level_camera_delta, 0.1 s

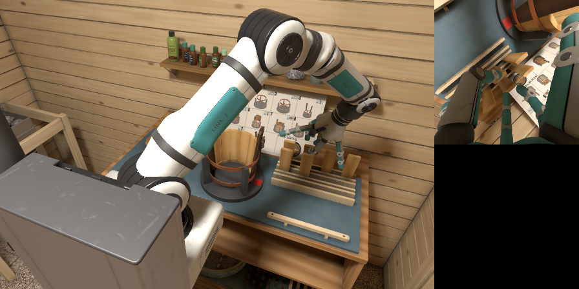R 318 608 792, -31 90 32, 37 -19 91, 39, tips 0 -27 147, 113 -37 129, 16 22 146, -16 22 146, -113 -36 129. Base. Camera 819, -1 61 79, 100 1 0

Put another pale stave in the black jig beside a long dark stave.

R500507500500500500501i499500500m500500499r500500500l500500501 B500500500
